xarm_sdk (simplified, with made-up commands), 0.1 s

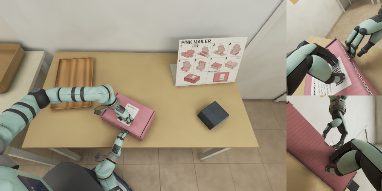R 414 34 47, 81 14 -58, 57 10 82, 12, tips 13 27 105, 17 52 106, 3 52 105. L 463 74 91, -7 -7 -100, -25 97 -5, 30, tips 12 -18 105, 17 -60 105, 4 -61 105. Base. Camera 265 -166 897, 41 28 -87, 61 -79 4
right.set_servo_cartesian([413.5, 33.8, 46.9, 125.2, -0.2, 99.7])
right.set_gripper_position(132)
right.move_thumb(13.0, 26.8, 104.7)
right.move_index(17.5, 51.9, 105.7)
right.move_middle(2.9, 51.8, 105.4)
left.set_servo_cartesian([462.6, 74.3, 90.8, -177.2, -4.6, -165.6])
left.set_gripper_position(317)
left.move_thumb(12.5, -17.8, 104.5)
left.move_index(17.5, -60.1, 105.4)
left.move_middle(3.5, -60.9, 105.2)
base.move(0.0, 0.0, 0.0)

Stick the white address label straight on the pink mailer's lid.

right.set_servo_cartesian([413.9, 33.7, 46.7, 125.2, -0.2, 99.7])
right.set_gripper_position(137)
right.move_thumb(13.1, 27.1, 104.9)
right.move_index(17.4, 52.0, 105.7)
left.set_servo_cartesian([461.2, 74.7, 87.4, -177.0, -5.0, -165.5])
left.set_gripper_position(337)
left.move_thumb(15.9, -15.9, 105.0)
left.move_index(17.4, -60.3, 105.4)
left.move_middle(3.5, -61.0, 105.3)
